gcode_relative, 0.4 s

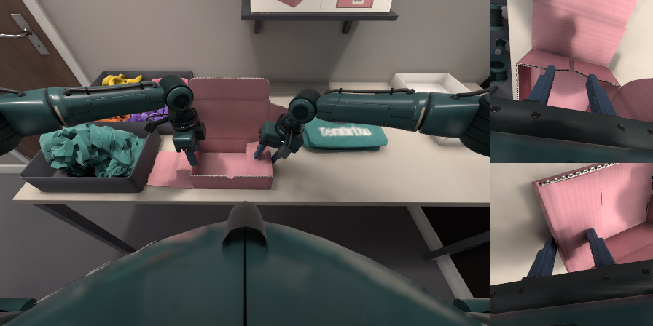R 491 -63 67, 7 35 -93, 1 94 35, 46. L 492 151 77, 1 0 -100, 100 1 1, 47. Base. Head 0 52. Camera 102 -1 532, 62 0 -79, 0 -100 0

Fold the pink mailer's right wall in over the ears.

T1 G91 G1 X-3.9 Y-0.6 Z-14.1 A-13.2 B-14.5 C-1.8 S39.2
T2 G91 G1 X0.0 Y0.0 Z0.0 A0.0 B0.0 C0.0 S48.3
